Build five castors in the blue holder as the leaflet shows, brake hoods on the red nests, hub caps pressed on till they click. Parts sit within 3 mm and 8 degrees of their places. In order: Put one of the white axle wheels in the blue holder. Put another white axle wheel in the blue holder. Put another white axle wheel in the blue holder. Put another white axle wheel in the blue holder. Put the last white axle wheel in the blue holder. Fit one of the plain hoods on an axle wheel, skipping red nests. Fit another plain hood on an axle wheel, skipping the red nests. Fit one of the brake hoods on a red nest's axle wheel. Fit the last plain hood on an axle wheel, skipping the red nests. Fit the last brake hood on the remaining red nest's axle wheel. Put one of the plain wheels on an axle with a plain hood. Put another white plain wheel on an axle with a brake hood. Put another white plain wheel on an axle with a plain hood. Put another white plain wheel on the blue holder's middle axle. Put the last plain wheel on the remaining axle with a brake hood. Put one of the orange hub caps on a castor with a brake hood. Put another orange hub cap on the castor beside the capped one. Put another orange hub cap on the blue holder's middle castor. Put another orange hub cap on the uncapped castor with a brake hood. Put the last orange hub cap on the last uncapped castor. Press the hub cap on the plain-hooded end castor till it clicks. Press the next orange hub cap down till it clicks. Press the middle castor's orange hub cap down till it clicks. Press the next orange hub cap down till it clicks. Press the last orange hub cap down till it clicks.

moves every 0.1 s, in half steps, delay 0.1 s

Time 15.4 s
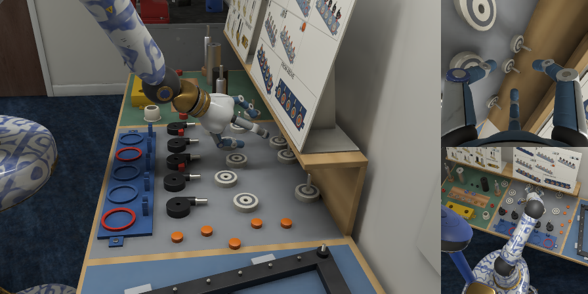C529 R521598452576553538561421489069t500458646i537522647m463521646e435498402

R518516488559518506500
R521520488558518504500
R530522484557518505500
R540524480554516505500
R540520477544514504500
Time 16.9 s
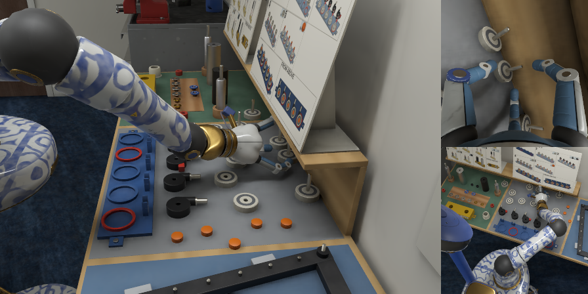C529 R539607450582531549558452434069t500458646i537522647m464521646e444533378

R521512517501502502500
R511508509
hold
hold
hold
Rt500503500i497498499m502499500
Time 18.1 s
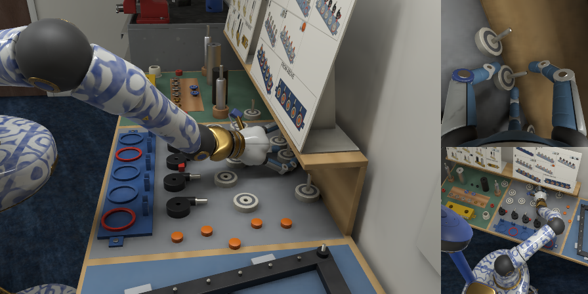C529 R542609452582531548557453433055t500465647i530518646m468518646e446536381

Rt500511497i487492496m513492496
R499498498t500513496i484491494m517490494
R491494494i487493496m513491496
R480492489t500507499i490495497m510493497
R475490485t500491504i510505504m489506505
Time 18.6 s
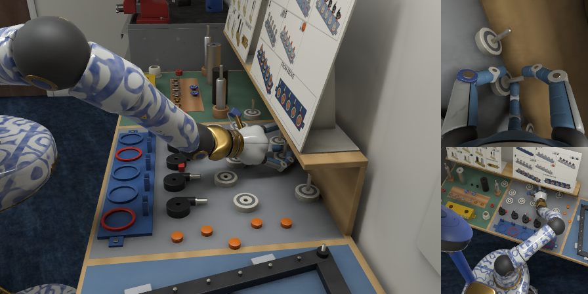C529 R540608451582531548558453433024t500477643i516510642m484510642e445534380

R475492485t500489504
R484496491m489506504
Ri505503501
hold
hold
Rt500494500i505503500m495503500
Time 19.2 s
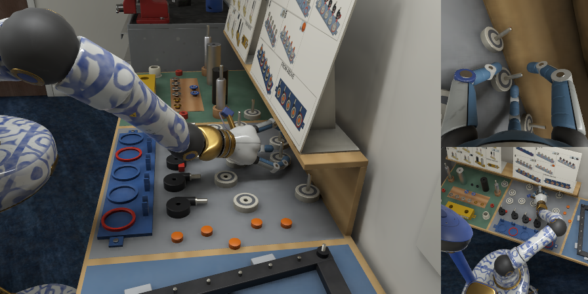C529 R536607449582531548557453433051t500466647i529517647m471517647e443532377

Rt500493500i506504500m493504500
hold
Rt500497500i503502500
hold
hold
R503498501496502508500
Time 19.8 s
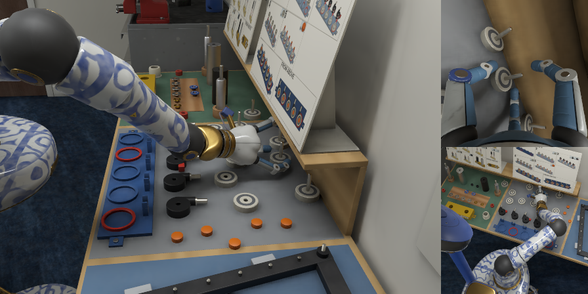C529 R536607449582531548557453433065t500459647i535520647m464521647e443532377

R507496503489502520500
R511498505485504527500
R512500507483504528500
R511504505487504521500
R507512503
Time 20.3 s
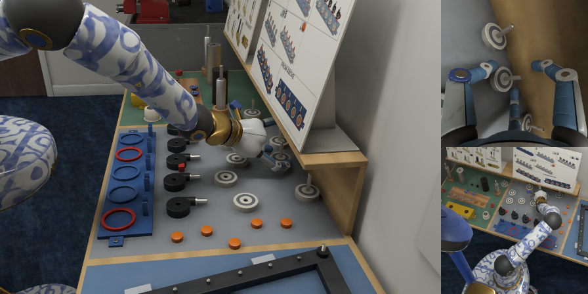C529 R538608450575550542564457437066t500459647i535521647m464521647e444520389

R503514501
hold
hold
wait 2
Rt500504500i496498500m504498500
Rt500505500i496497500m505497500
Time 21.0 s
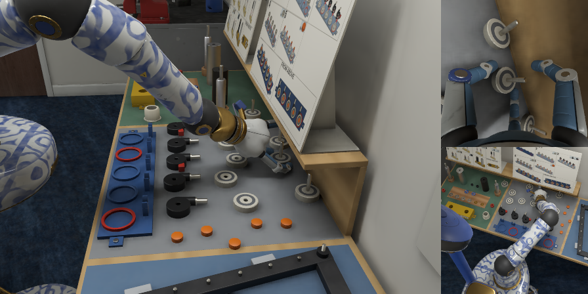C529 R539610450575553541565457437065t500460647i535520647m465520647e445520391

Rt500505500i495497500
Rt500506500i495497500m505497500
Rt500502499i498499499m502499499
Rt500506498i493496498m509495497
Rt500511496i488493495m515491494
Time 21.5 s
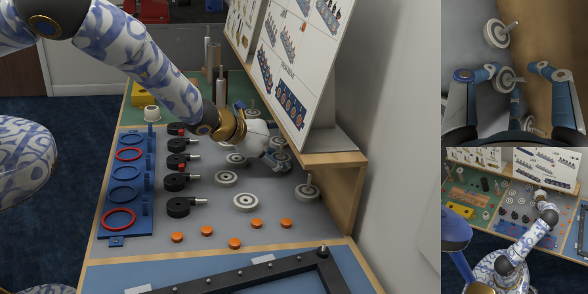C529 R539610450575553541565457437053t500465646i528516646m469519647e445520391

Rt500513496i485491495m517489494
Rt500513496i490494496m514488495
Rt500515496i493496498m512484495
Ri497498499m510483495
Rt500513496i499500500m509483495
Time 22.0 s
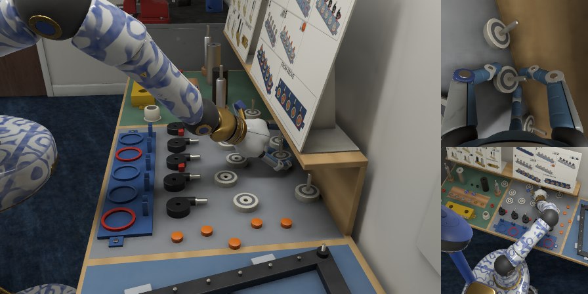C529 R539610450575553541565457437038t500467646i513508641m475521646e445520391

Rt500511497i502501501m507483496
R498496501t500508498i506504503m503486498
R493488500t500507499i507504503m502487498
R479480497501498502500t500506499i507504503m503489498
R453478491499494503500i504502501
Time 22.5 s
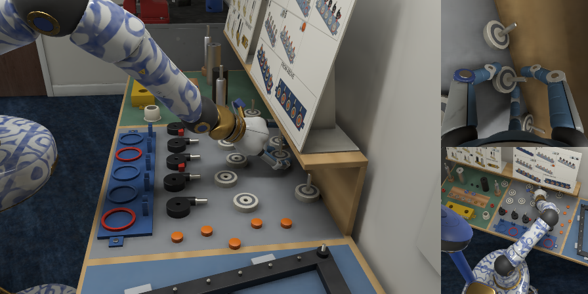C529 R536607450574553542565458437046t500465647i520512644m470518647e443518390

R429480488499490503500t500508498i501500500m507490497
R409482484501486502500t500510497i498499499m508489496
R401484482501484502500t500511497i496498499m510488496
R398482482501484502500m511488495
R398484485502482503500i497498499
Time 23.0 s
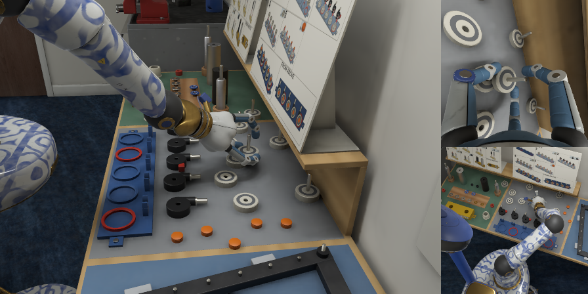C529 R514603445569554549572458445044t500466647i518511643m470518647e431509377

R397482483502478503500i500500499m510488496
R397482483502474503500t500509497i501501500m508489496
R398482485502472503500i502501501m507489497
R399484484503470505500m508489497
R398486482503468505500t500511497i499499500m510488496
